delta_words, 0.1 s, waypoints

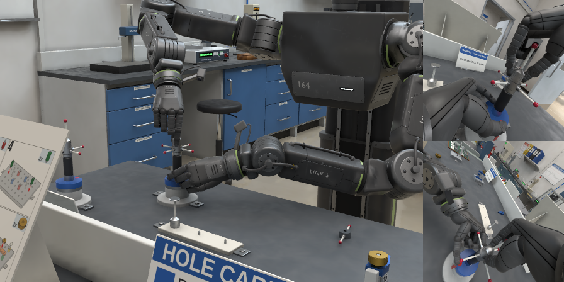R -76 278 1138, 0 100 -1, 11 -1 -99, 4, tips 10 28 104, 14 50 106, 5 38 58, -9 34 52, -18 34 47. L -67 356 1137, -64 41 65, 72 2 69, 23, tips 13 -14 105, 13 -64 106, 5 -37 62, -8 -34 56, -18 -33 50. Base. Camera 416, 0 24 97, 100 -1 0

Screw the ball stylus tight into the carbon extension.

R left 1 down 1 tipaway 0 open 8t504494500i499505500m500500500r500500500l501500499 L left 1 down 12 near 1 tipaway 1 tipright 2 open 4t499499500i491490499m500500501r500501500l500500500 B500500500
